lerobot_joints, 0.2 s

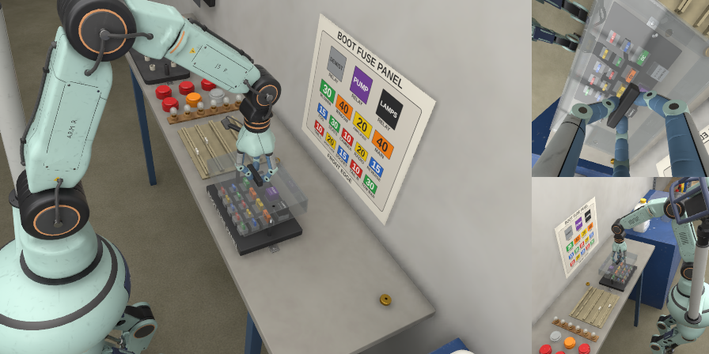R joints -1 10 110 -1 51 3, 423 6 1031, 1 -1 -100, 100 -2 1, 25, tips 0 -9 148, 22 14 147, -21 15 146. Torso joints 278. Base. Camera 61 -675 1753, 37 63 -69, 89 -44 7
{"j1.pos": -1.1, "j2.pos": 10.4, "j3.pos": 110.4, "j4.pos": -0.9, "j5.pos": 51.2, "j6.pos": 2.5, "grip.pos": 17, "thumb_x.pos": 0.0, "thumb_y.pos": -9.1, "thumb_z.pos": 147.6, "index_x.pos": 21.9, "index_y.pos": 14.5, "index_z.pos": 146.7, "middle_x.pos": -20.6, "middle_y.pos": 14.9, "middle_z.pos": 146.2, "t1.pos": 278.0, "forward.pos": 0.0, "left.pos": 0.0, "turn_left.pos": 0.0}

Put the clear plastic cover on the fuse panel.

{"j1.pos": -1.2, "j2.pos": 12.4, "j3.pos": 112.1, "j4.pos": -0.5, "j5.pos": 47.3, "j6.pos": 2.4, "grip.pos": 7, "thumb_x.pos": 0.0, "thumb_y.pos": 12.5, "thumb_z.pos": 134.8, "index_x.pos": 16.6, "index_y.pos": -3.1, "index_z.pos": 141.0, "middle_x.pos": -16.4, "middle_y.pos": -2.5, "middle_z.pos": 140.6, "t1.pos": 278.1, "forward.pos": 0.1, "left.pos": 0.0, "turn_left.pos": 0.0}
